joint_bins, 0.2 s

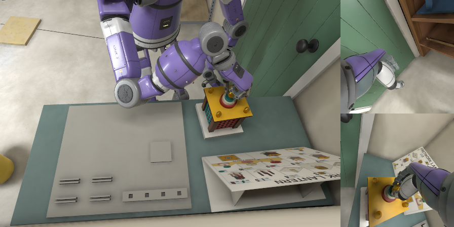R joints 77 13 -49 119 39 -100 34, 446 60 1029, 2 2 -100, 79 61 3, 14, tips 15 30 124, 24 58 125, 6 60 126, -10 43 56. L joints 31 35 -96 62 -17 -55 158, 168 302 471, -5 -6 -100, -64 -77 8, 40, tips 15 -19 124, 21 -74 125, 4 -74 125, -12 -75 122. Torso joints 449. Base. Camera 682 -299 1572, -41 22 -89, 43 90 2

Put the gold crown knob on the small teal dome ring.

126 129 127 128 126 130 128 1 128 128 128 128 128 128 128 128 128 128 128 128 128 128 128 128 128 128 128 107 128 128 128 128 128 128 128 128 128 128 128 128 128 128 128 128
